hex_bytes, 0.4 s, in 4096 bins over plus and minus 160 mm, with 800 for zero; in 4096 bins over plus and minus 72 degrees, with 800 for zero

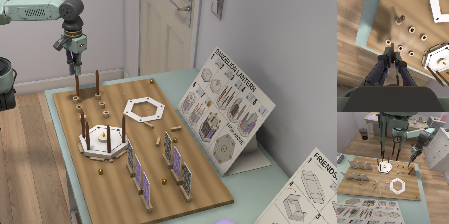R -302 879 1478, 0 100 0, 75 0 -66, 9. Base. Camera 1054, 3 58 81, 100 -5 0

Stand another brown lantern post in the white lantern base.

793C5373A800800800F2A800800800
